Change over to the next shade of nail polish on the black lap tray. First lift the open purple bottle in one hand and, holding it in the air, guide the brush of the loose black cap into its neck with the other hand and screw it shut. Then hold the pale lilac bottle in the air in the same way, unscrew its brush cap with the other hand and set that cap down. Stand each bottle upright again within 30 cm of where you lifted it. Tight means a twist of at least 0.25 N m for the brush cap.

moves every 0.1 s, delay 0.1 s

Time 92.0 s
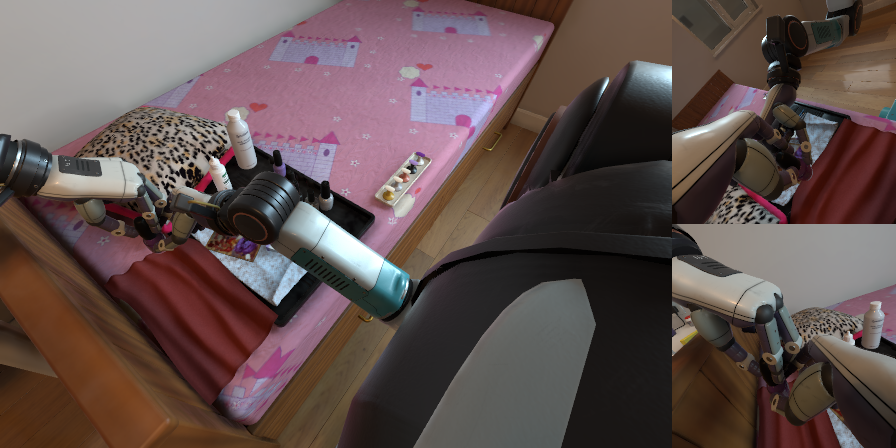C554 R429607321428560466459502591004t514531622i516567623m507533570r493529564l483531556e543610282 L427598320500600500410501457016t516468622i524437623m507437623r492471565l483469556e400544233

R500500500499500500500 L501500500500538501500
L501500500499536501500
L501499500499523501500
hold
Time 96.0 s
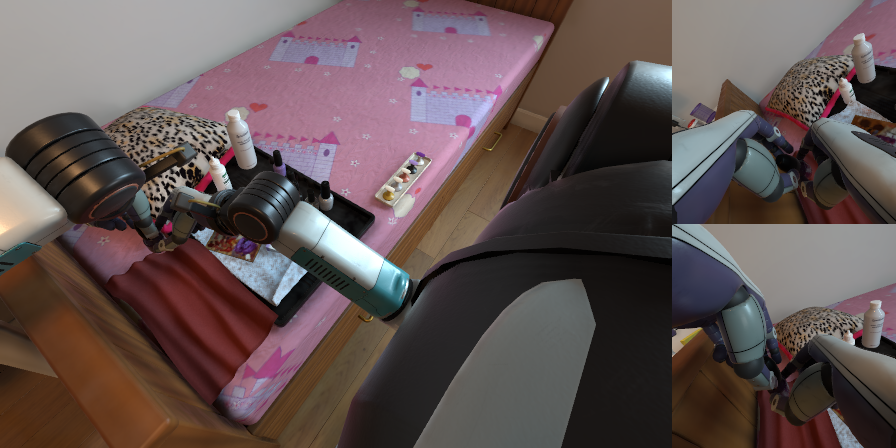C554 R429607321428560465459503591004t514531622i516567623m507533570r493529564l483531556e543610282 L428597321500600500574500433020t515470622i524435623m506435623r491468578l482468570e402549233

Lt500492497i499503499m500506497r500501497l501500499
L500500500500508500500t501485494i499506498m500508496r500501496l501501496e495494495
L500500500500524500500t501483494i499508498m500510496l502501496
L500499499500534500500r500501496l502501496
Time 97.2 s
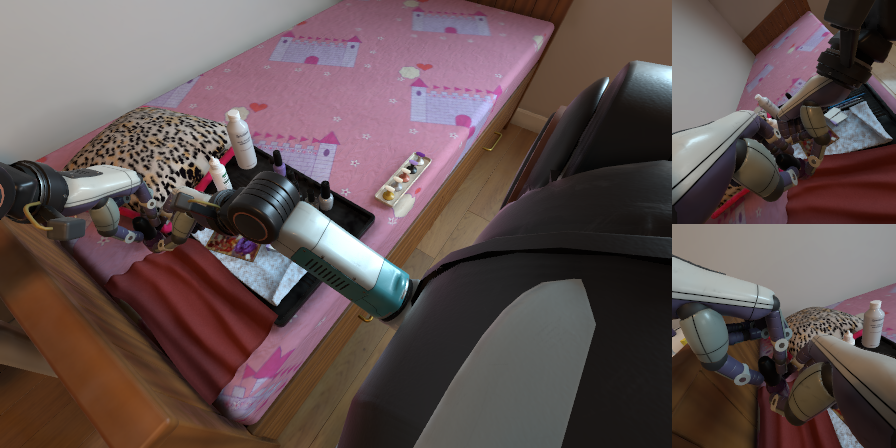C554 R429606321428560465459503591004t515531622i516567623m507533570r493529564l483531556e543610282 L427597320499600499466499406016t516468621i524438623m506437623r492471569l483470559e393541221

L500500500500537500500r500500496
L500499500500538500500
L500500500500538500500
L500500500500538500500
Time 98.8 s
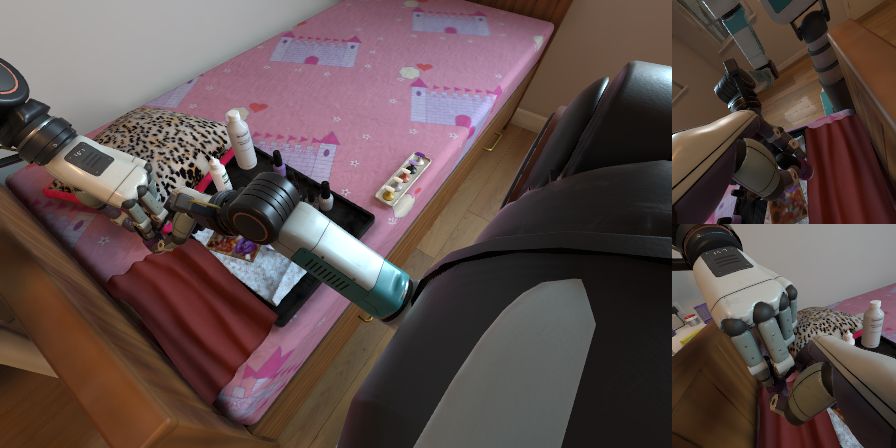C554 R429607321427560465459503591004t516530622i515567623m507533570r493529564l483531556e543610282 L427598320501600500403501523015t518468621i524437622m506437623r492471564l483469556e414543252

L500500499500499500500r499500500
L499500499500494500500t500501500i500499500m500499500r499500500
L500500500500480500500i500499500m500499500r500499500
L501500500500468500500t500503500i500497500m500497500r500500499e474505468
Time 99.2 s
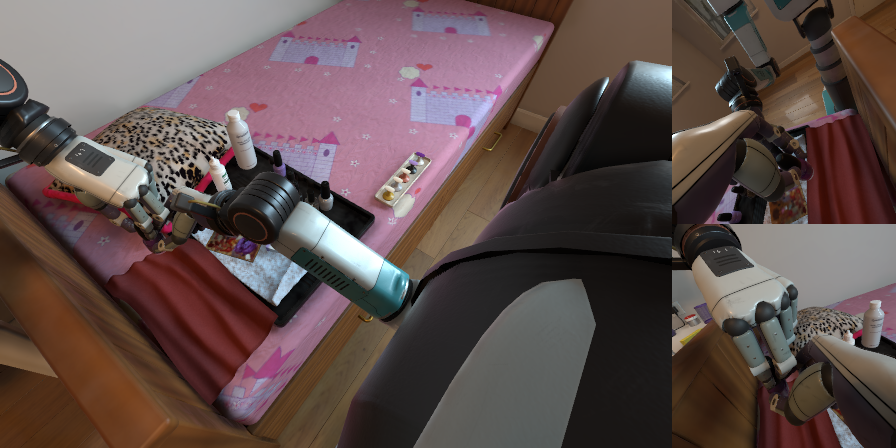C554 R429607321428560465459503591004t515530622i516567623m507533570r493529564l483531556e543610282 L427598320500600500402500518019t519470622i524436623m506436623r492472565l483469556e413543250

L500500499501464500500t500503500
L500500499501463500500r500499500l500500501
L501500500501462500500t498501500i500499500m500498500r500500504l499500502e478501466
L501499500501462500500t497501500i500498500m500498500r499498509l499500508
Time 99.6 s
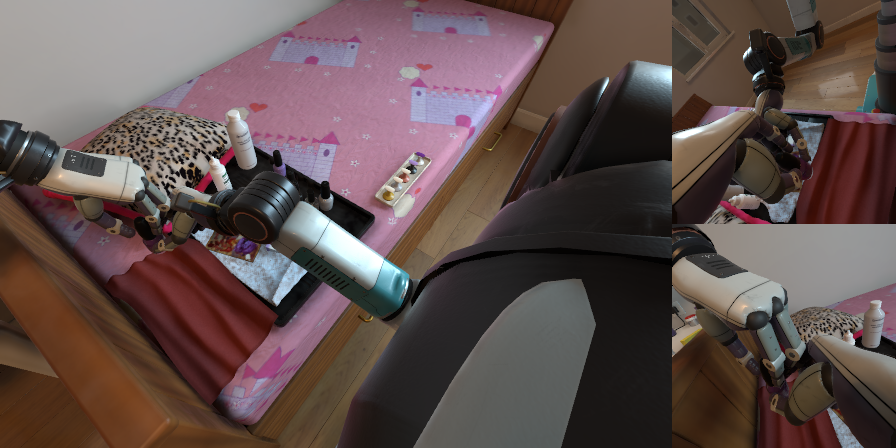C554 R429607321428560465458503591004t515531622i516567623m507533570r493529564l483531556e543610282 L427598320499600500406499467024t518473622i524433623m506433623r492471565l483469556e402546236

L501499500501463500500r499499508l500501509
L501500500501464499500r499498508l500499508
L501500500500464499500r500499503l500499504e491486484
L501500499500468500500r500499503l500499503
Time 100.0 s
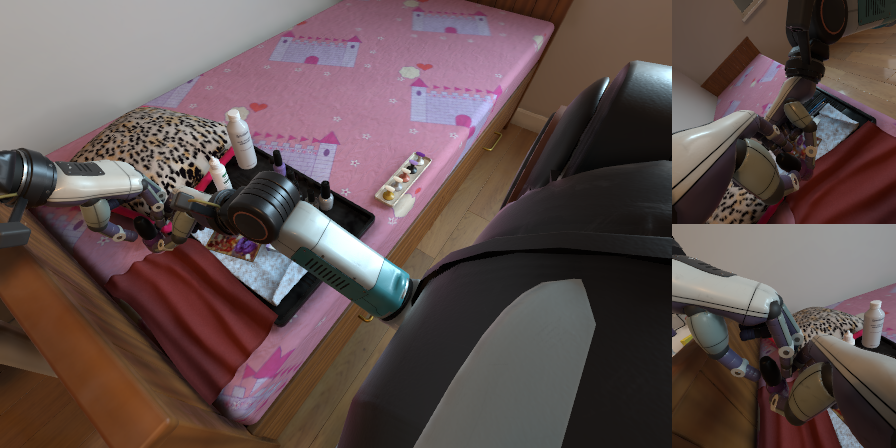C554 R429606321428560465458503591004t515531622i516567623m507533570r493529564l483531556e543610282 L427598321499600500439499421027t516473621i524431623m506431623r491470574l483469565e395543224

L502499500501481500500l500499502
L501500500r500500502l500499502
Lr500500501l500499502
Ll500500503
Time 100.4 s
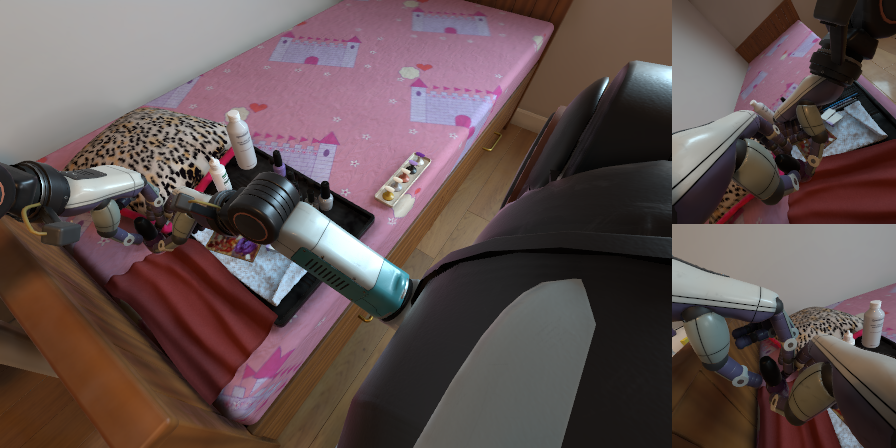C554 R429607321428560465459503591004t515531622i516567623m507533570r493529564l483531556e543610282 L428598321499600500465500406027t516473622i524431623m506431623r491469577l482468568e393539221

Rt502528488i504471491r499500499 Lt499499500m500502500
Rt504536482i506463486 Lt499496500i500503500m500505500
Rt505537481i504461484 L500500500500501500500m500505500
Rt510535481i499461483 L500500499500502500500t500501500i500503500m500504500
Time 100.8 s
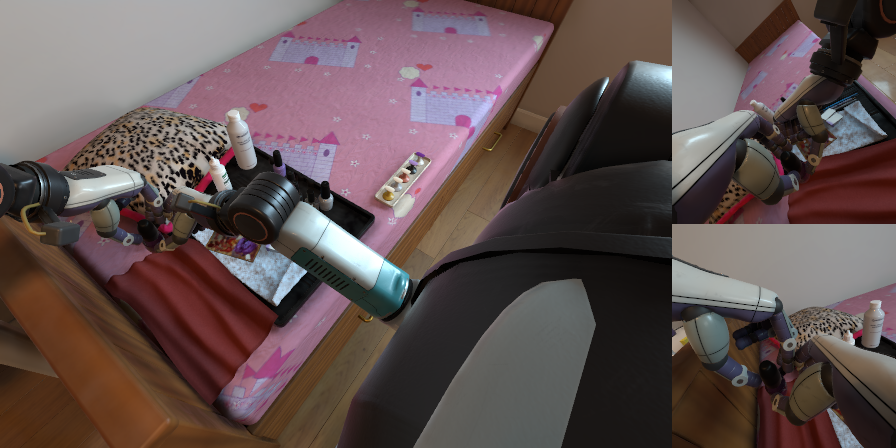C554 R429607321428560465459503591002t511533621i524566623m507533570r492529564l483531556e543610282 L428598321499600500465500406025t515473622i524432623m506434623r491469579l482468570e393539221

Rt511536481i504460483 Li500503500m500505500
L500499500500502500500i500503500m500505500
Li500503500m500505500
L501500500500501500500i500503500m500505500
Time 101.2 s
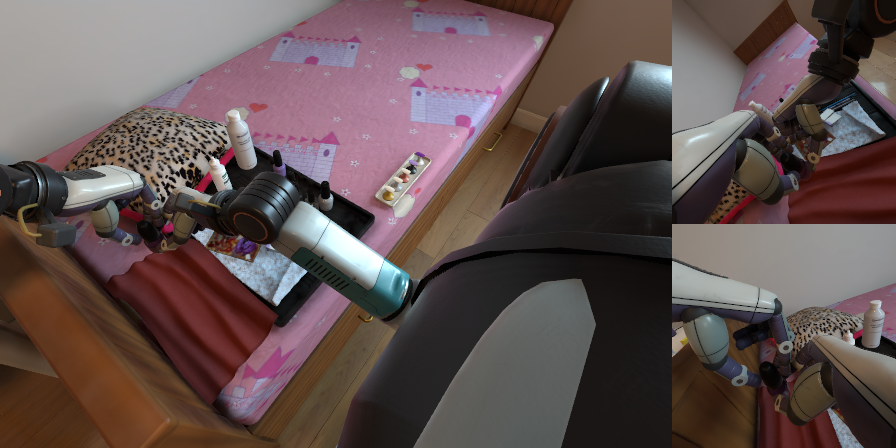C554 R429607321428560465459503591002t509532621i516566623m507533570r492529564l483531556e543610282 L427598321499600500463500407021t515474622i524436623m506440623r491469579l482468570e393540221

L501500500500502500500i500503500m500505500
Li500503499m500501500
L500499499499503500500i500504499m500499500
L500499499500509500500
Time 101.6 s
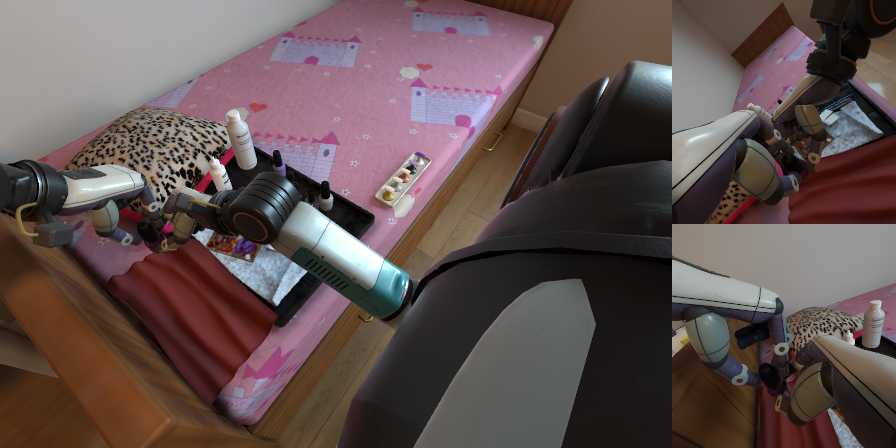C554 R429607321428560465459503591002t509532621i516566623m507533570r492529564l483531556e543610282 L428598321499600500460500408018t515475622i524439623m506444623r491469579l482468570e394540222

Rt511538480 L500499500500514500500t501491498i499500500m500505498r500500499
L500500500500516500500t502482495i498504499m499510496r500501496l501500497
Rt511539479i507460482 L501500500500517500500t502476492i498509498m499513494l502501496
L501500499500517500500t501476491i498513496m499513494r500501496
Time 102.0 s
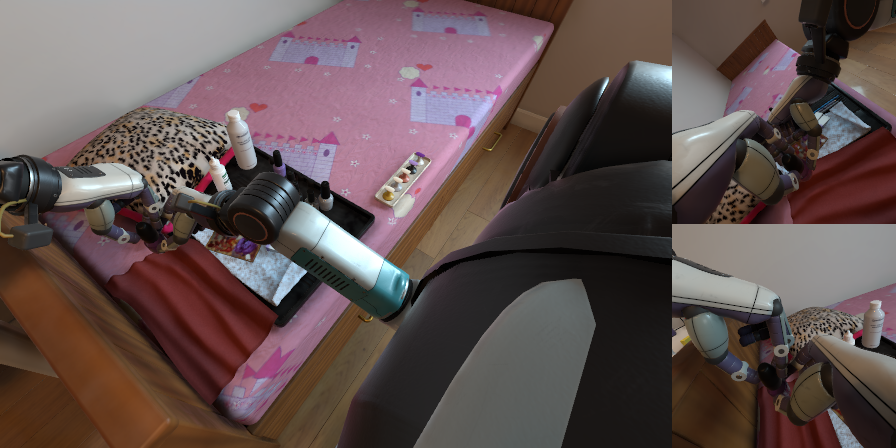C554 R429607321428560465459503591002t509532622i516566623m507533570r492529564l483531556e543610282 L427598321499600500444500417016t516472621i524439622m506445623r491469578l482468570e394542223

L500499499500517500500t501477491i498516495r500501496l501501496
L500500500499517500500t500476490i497518494m499510495r500501496l501501496e505501511
L501500500499517500500r500501496l501501496
L501500500500516500500t499472488i497520494m499510495r500501496l501500496
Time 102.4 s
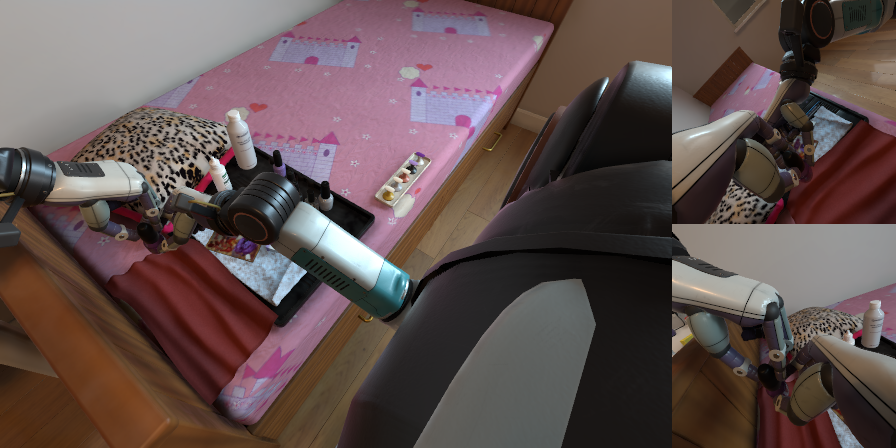C554 R429607321428560465459503591002t509532622i516565623m507533570r492529564l483531556e543610282 L428598321499600500425499434011t518470621i524438623m506449621r492470573l483469564e397543227

L501500500500515500500t499469485i497523492m500509495r500501496l501500497
L500500500500509500500t500467483i497526490r500501496
L501500500500503500500t499469485i497526491m500506496r500501496l500500498
Li499528490m500505496r500501496
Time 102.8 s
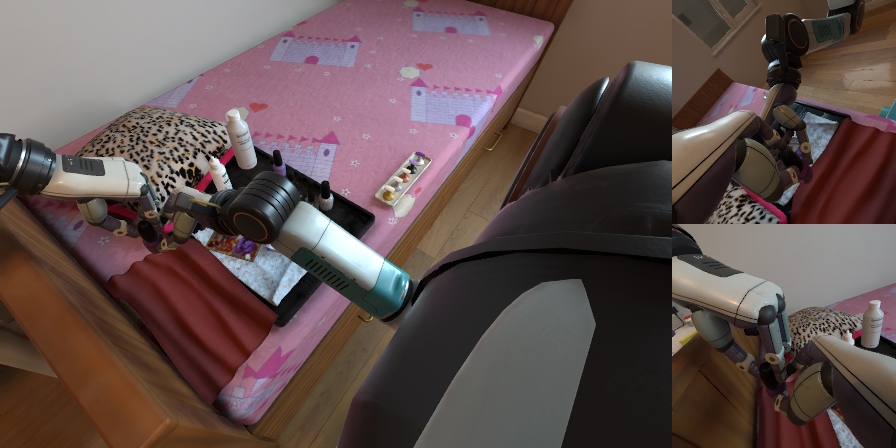C554 R429607321427560466459503591002t510532622i516565623m507533570r492529564l483531556e543610282 L428598320499600500413500451005t517467620i521436623m505459616r492471569l484470560e399544231

Lt499472486m500504497r500500496l500499499
Li494525491m500501499l500499499
hold
Lr500500497
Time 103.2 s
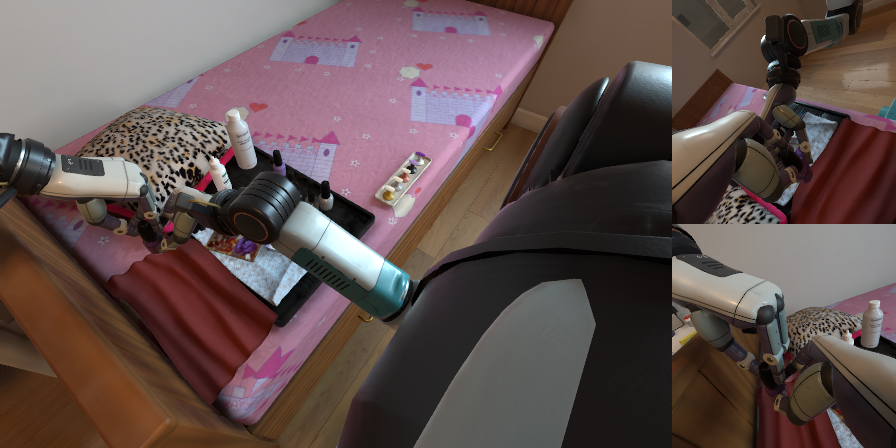C554 R429607321427560466459503591002t510531622i516564623m507533570r492529564l483531556e543610282 L428598320499600500413499451002t516466620i525436623m505462614r492472566l483469557e399544231

hold
hold
hold
hold
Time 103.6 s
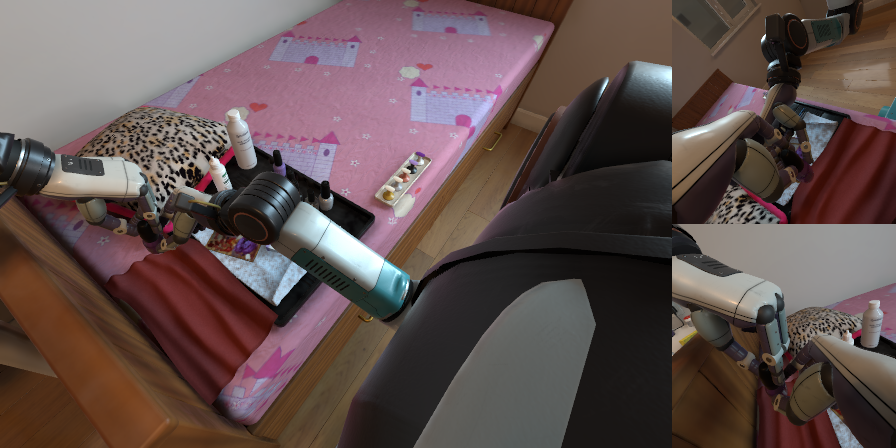C554 R430607321427560466459503591003t511531622i516564622m507533570r492529564l483531556e543610282 L427598320499600500413499451002t516466620i526437623m505462614r492472565l483469557e399544231

hold
hold
hold
Lt501472487r500499498
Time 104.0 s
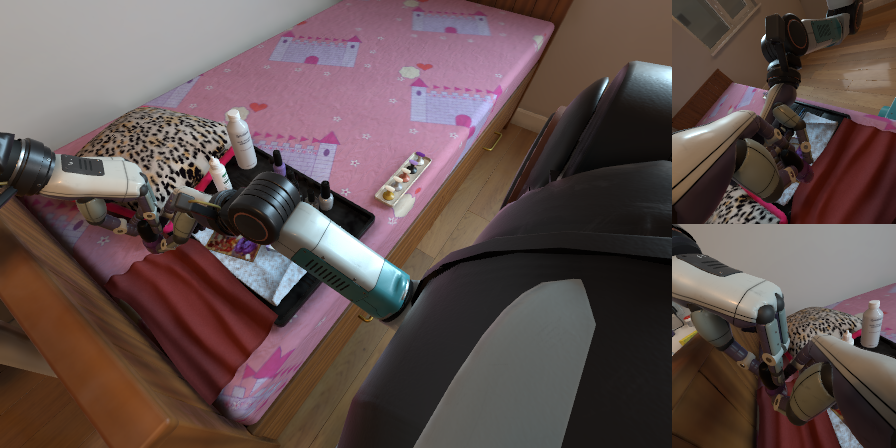C554 R430607321427560466459503591002t511531622i516564622m507533570r492529564l483531556e543610282 L428598320499600500413499451002t515466620i526437623m505462614r492472565l483469557e399544231

hold
hold
hold
hold
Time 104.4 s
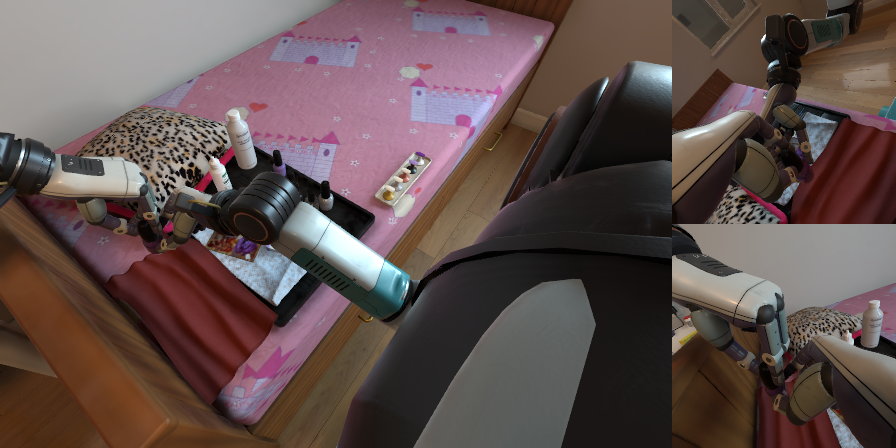C554 R430607321427560466459503591002t511531622i516564622m507533570r492529564l483531556e543610282 L428598320499600500413499451002t515466620i526437623m505462614r492471564l483469557e399544231

hold
hold
Lt502473487i493525491
hold
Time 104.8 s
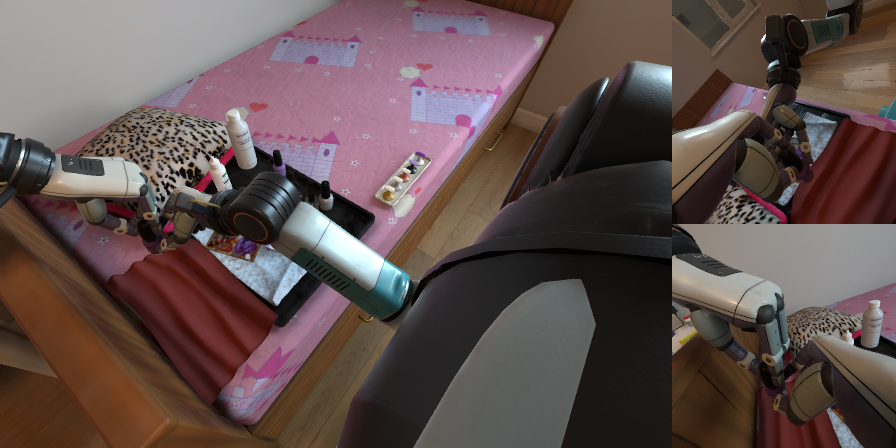C554 R429607321427560466459503591002t511531622i516564622m507533570r492529564l483531556e543610282 L428598320499600500413499451002t515466620i527437623m505462614r492471564l483469557e399544231

hold
Lt504466485i487528489m499508499
hold
Lt505464483i488528488m499507498
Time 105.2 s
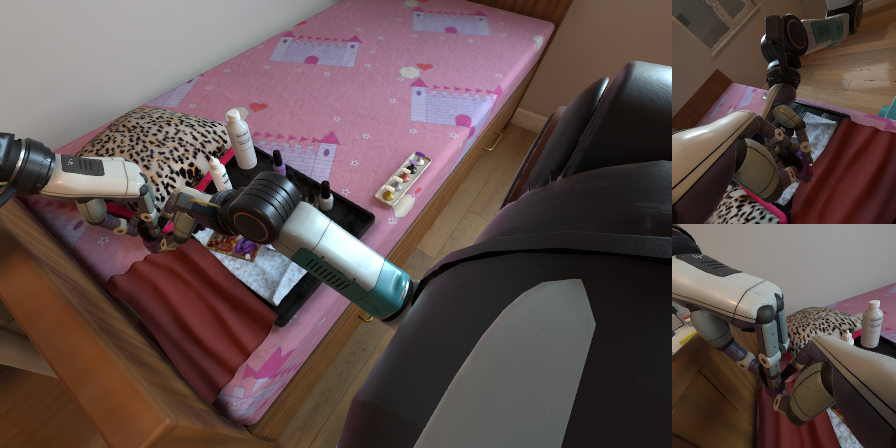C554 R430607321427560466459503591002t511531622i516564623m507533570r492529564l483531556e543610282 L428598320499600500413499451000t515467621i531441622m505463614r492471564l483469557e399544231

Lt506462481
hold
L500500501
hold
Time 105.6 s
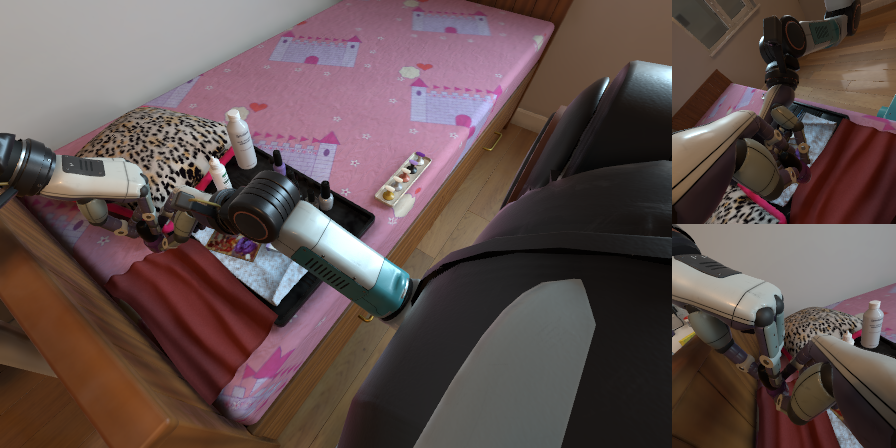C554 R429607322428560466459503591001t508533621i516565623m507533570r492529564l483531556e543610282 L428598320499600500413499452000t515468622i525439623m504466615r492471564l483469557e399544231

hold
Lm499502498
hold
hold
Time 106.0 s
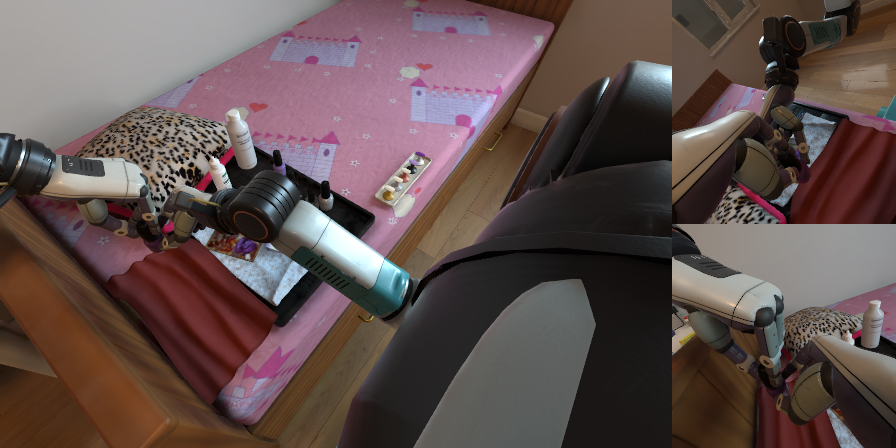C554 R429607322428560465459503591001t508534621i516566623m507533570r492529564l483531556e543610282 L428598320499600500412499452000t515468622i525439623m504467615r492471564l483469557e399544231

hold
Lt505462480i493530487m500501499
hold
hold
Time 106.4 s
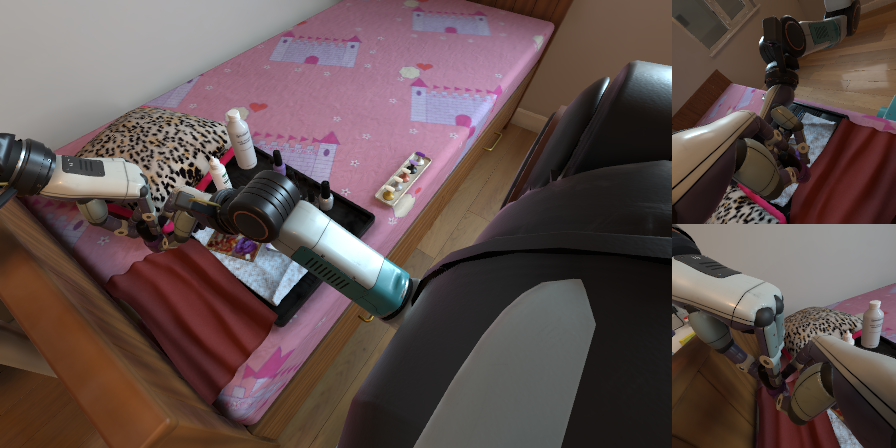C554 R429607322428560465459503591001t508534621i516566623m507533570r492529564l483531556e543610282 L428598320499600500412499452000t515468622i525439623m504467614r492471564l483469557e399544231

hold
hold
hold
hold
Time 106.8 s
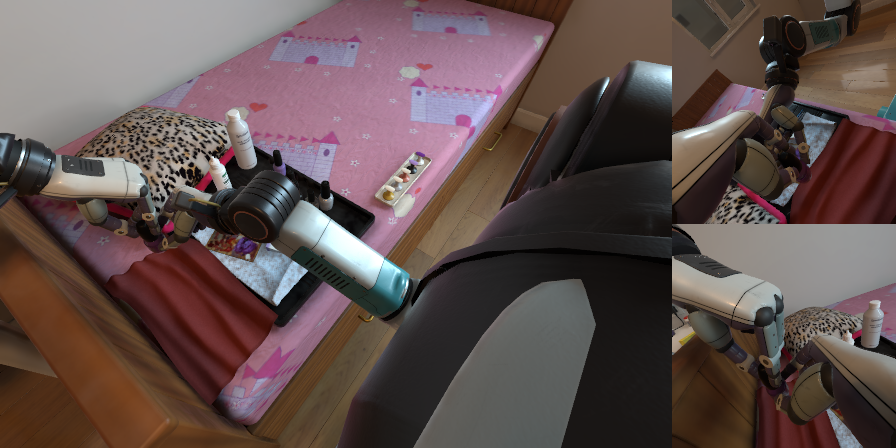C554 R429607322428560466459503591001t508533621i516566623m507533570r492529564l483531556e543610282 L428598320499600500413499452000t515468622i526440622m504467614r492471564l483469557e399544231

Li492531486
hold
hold
hold
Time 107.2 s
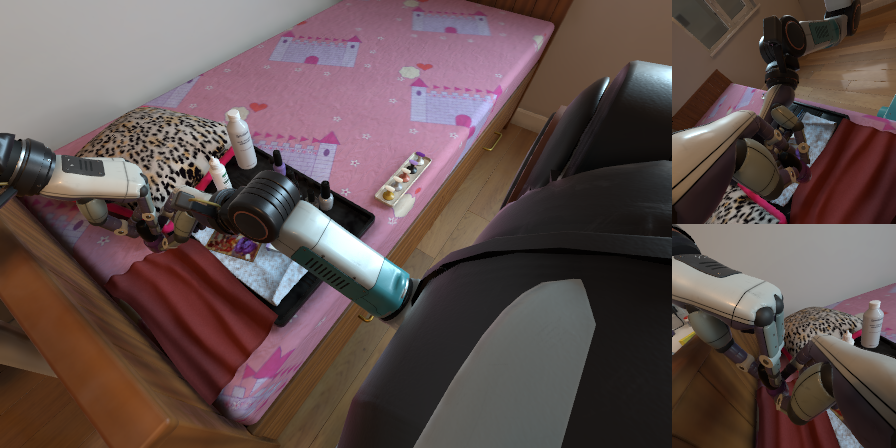C554 R429607322428560466459503591001t508533621i516566623m507533570r492529564l483531556e543610282 L428598320499600500413499452000t515468622i526440622m504467614r492471564l483469557e399544231

hold
hold
hold
hold
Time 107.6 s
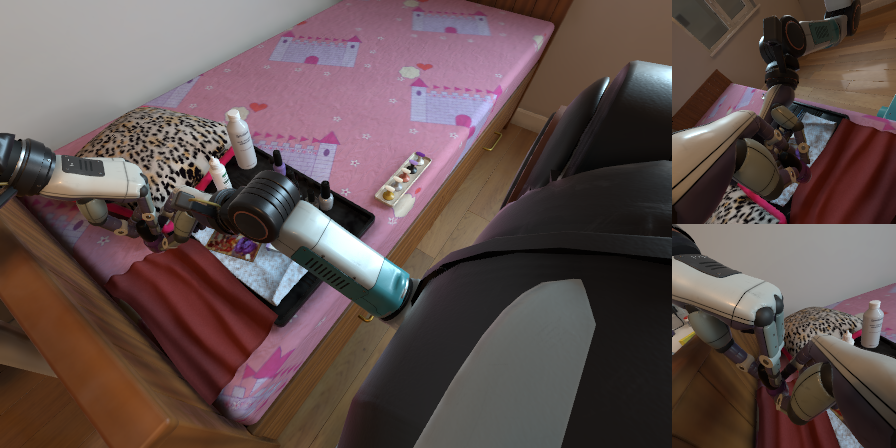C554 R429607322428560466459503591001t508533621i516566623m507533570r492529564l483531556e543610282 L428598320499600500413499452000t515468622i526440623m504467614r492471564l483469557e399544231

hold
hold
hold
Lm500501500
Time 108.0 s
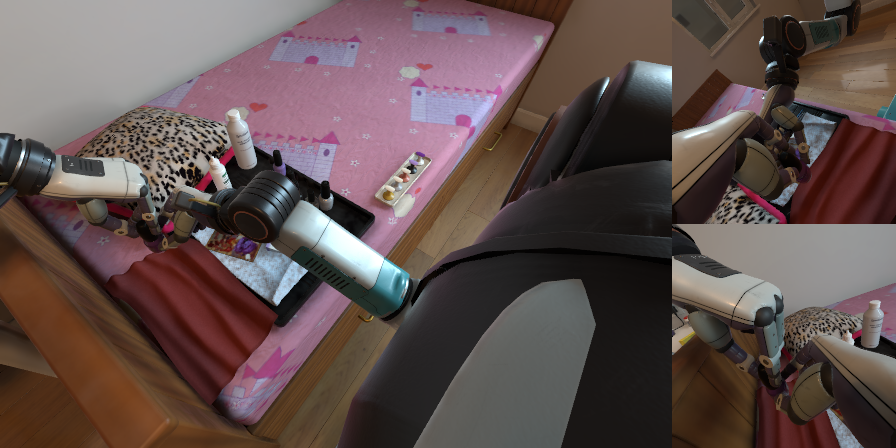C554 R429607322428560466459503591001t508533621i516566623m507533570r492529564l483531556e543610282 L428598320499600500413499452000t515468622i526440623m504467614r492471564l483469557e399544231

hold
hold
hold
hold
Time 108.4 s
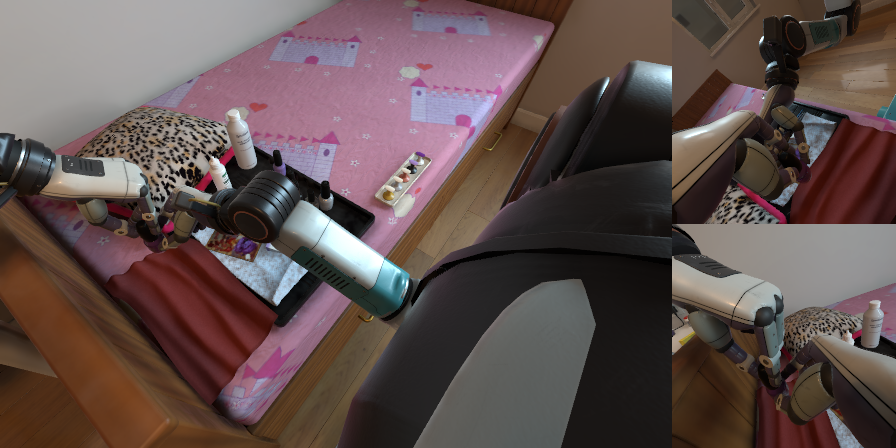C554 R429607322428560466459503591001t508534621i516566623m507533570r492529564l483531556e543610282 L428598320499600500413499452000t515468622i526440622m504467615r492471564l483469557e399544231

hold
hold
hold
hold
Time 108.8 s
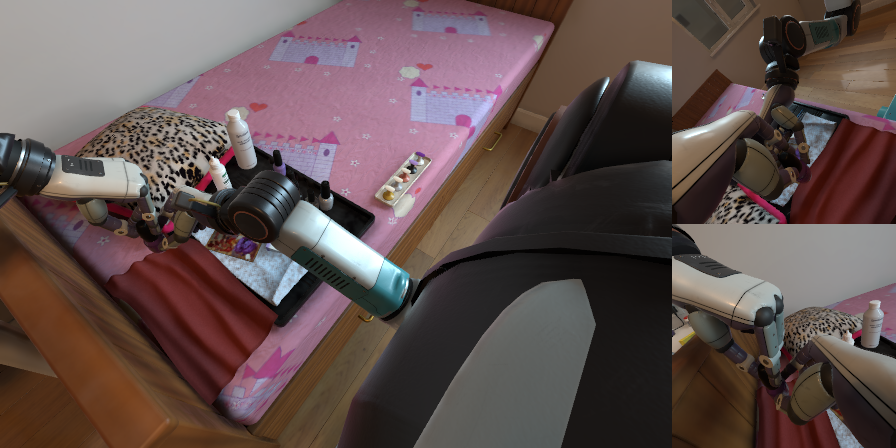C554 R429607322428560465459503591001t508534621i516566623m507533570r492529564l483531556e543610282 L428598320499600500413499452000t515468622i526440622m504467615r492471564l483469557e399544231

hold
hold
hold
Li492532485
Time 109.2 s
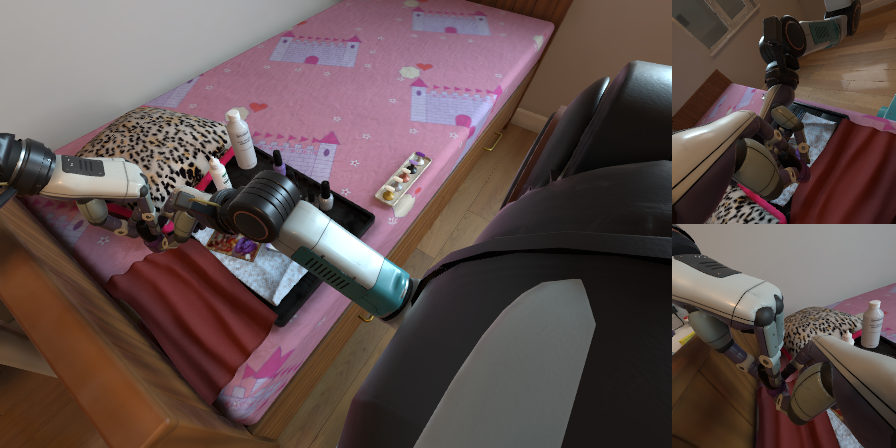C554 R429607322428560465459503591001t508534621i516566623m507533570r492529564l483531556e543610282 L428598320499600500413499452000t515468622i526440622m504467615r492471564l483469557e399544231

hold
hold
hold
hold
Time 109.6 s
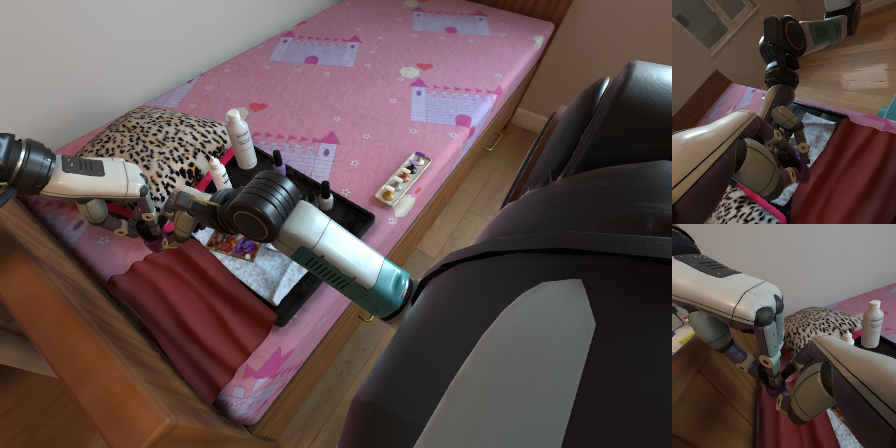C554 R429607322428560465459503591001t508534621i516566623m507533570r492529564l483531556e543610282 L428598320499600500413499452000t515468622i526440622m504467615r492471564l483469557e399544231

hold
hold
hold
hold
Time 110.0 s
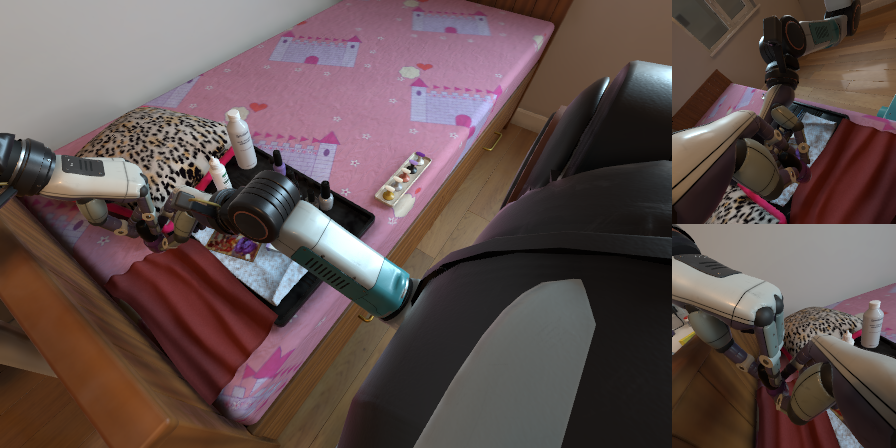C554 R429607322428560465459503591001t508534621i516566623m507533570r492529564l483531556e543610282 L428598320499600500413499452000t515468622i526440622m504467615r492471564l483469557e399544231

hold
hold
hold
hold
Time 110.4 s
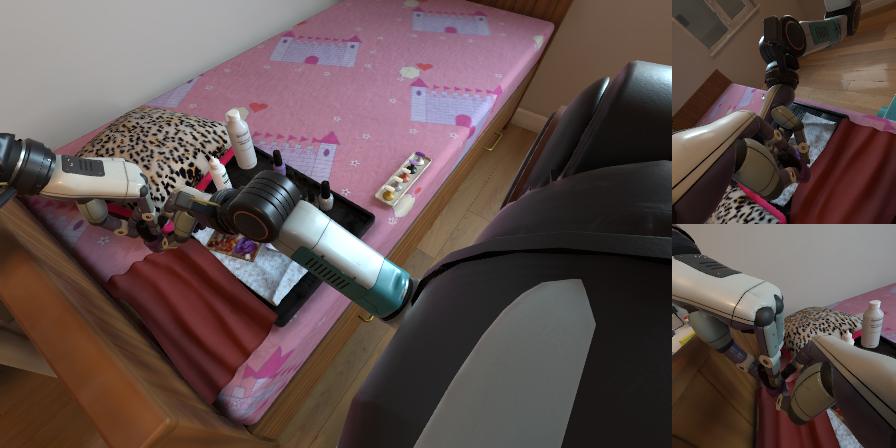C554 R429607322428560465459503591001t508534621i516566623m507533570r492529564l483531556e543610282 L428598320499600500413499452000t515468622i526440622m504467615r492471564l483469557e399544231

hold
hold
hold
hold
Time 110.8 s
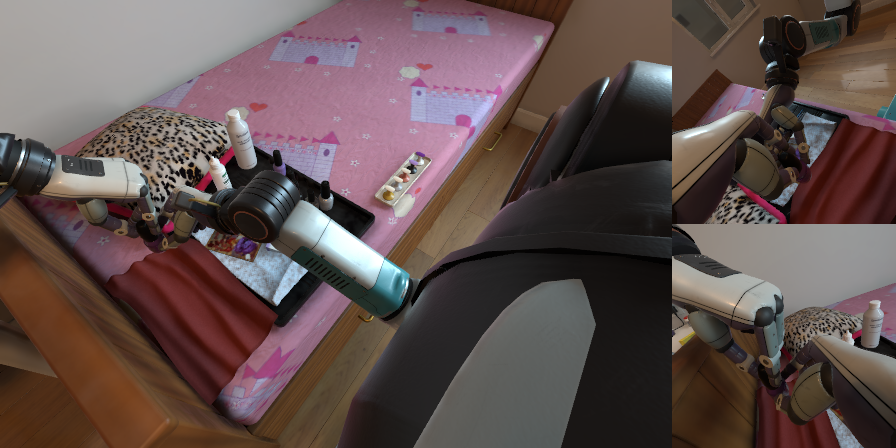C554 R429607322428560465459503591001t508534621i516566623m507533570r492529564l483531556e543610282 L428598320499600500413499452000t515468622i526440622m504467615r492471564l483469557e399544231

hold
hold
Li492533484
hold
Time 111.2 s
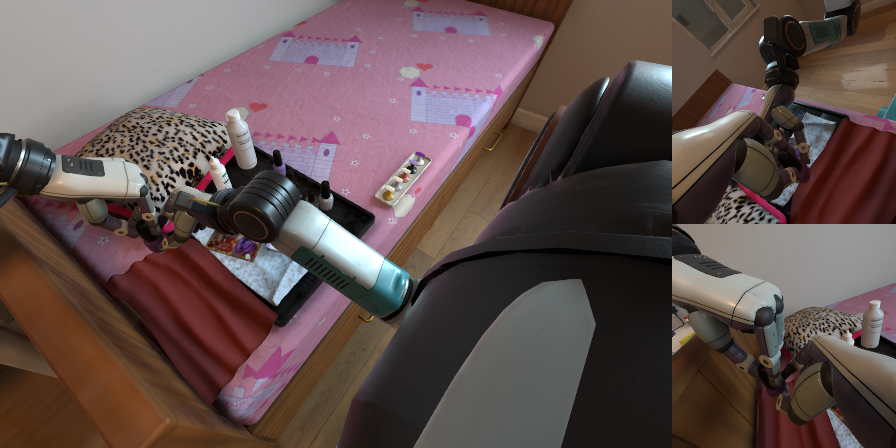C554 R429607322428560465459503591001t508534621i516566623m507533570r492529564l483531556e543610282 L428598320499600500413499452000t515468622i526440622m504467615r492471564l483469557e399544231

hold
hold
hold
hold
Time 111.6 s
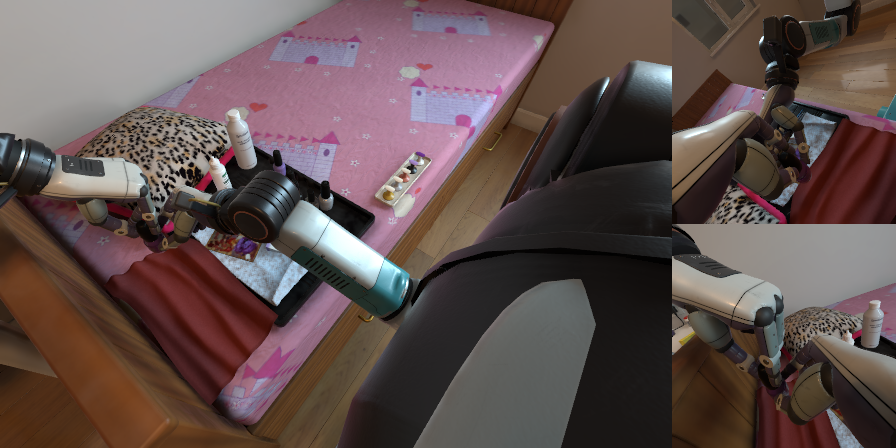C554 R429607322428560465459503591001t508534621i516566623m507533570r492529564l483531556e543610282 L428598320499600500413499452000t515468622i525440622m504467615r492471564l483469557e399544231

hold
hold
hold
hold
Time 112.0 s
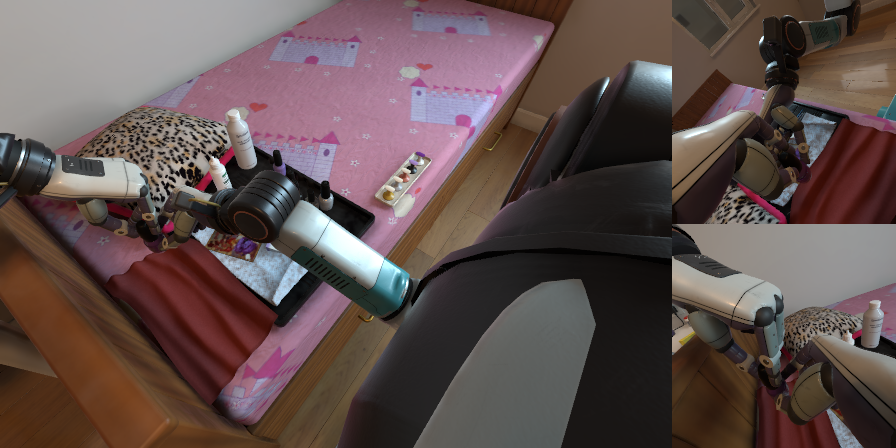C554 R429607322428560465459503591001t508534621i516566623m507533570r492529564l483531556e543610282 L428598320499600500413499452000t515468622i525440622m504467615r492471564l483469557e399544231

hold
hold
hold
hold
